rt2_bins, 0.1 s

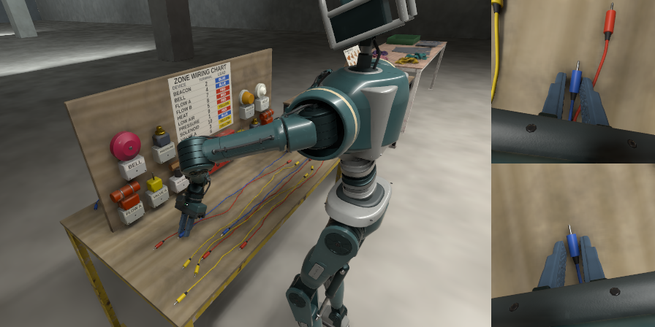R 454 -380 15, -1 -50 -86, -100 0 1, 20. L 446 389 15, 0 50 -86, 100 0 0, 20. Base. Camera -206 844 744, 53 -68 -51, -80 -60 -3

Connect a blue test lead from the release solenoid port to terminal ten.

0 128 128 128 128 128 128 209 128 128 128 128 128 128 210 128 128 128
